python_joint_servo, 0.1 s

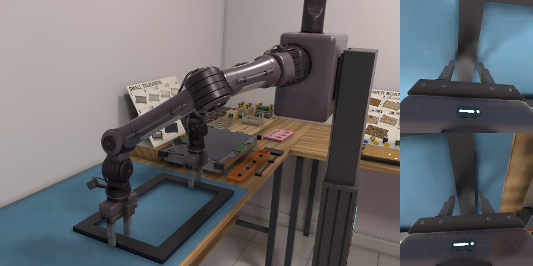R joints 71 -13 -106 61 -70 -10 164, 405 125 -4, 0 0 -100, 0 -100 0, 56. L joints 74 73 -110 68 -55 8 88, 405 571 -3, 0 0 -100, 0 -100 0, 56. Torso joints 806. Base. Camera -223 1308 604, 44 -85 -29, -88 -47 3
right.servo_j([1.239, -0.219, -1.855, 1.065, -1.227, -0.182, 2.865])
right.gripper.move(0.056)
left.servo_j([1.293, 1.276, -1.920, 1.183, -0.963, 0.140, 1.541])
left.gripper.move(0.056)
torso.move(0.806)
base.move(0.000, 0.000, 0.000)

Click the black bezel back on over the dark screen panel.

right.servo_j([1.240, -0.220, -1.855, 1.064, -1.229, -0.180, 2.864])
right.gripper.move(0.016)
left.servo_j([1.292, 1.275, -1.920, 1.179, -0.963, 0.143, 1.539])
left.gripper.move(0.016)
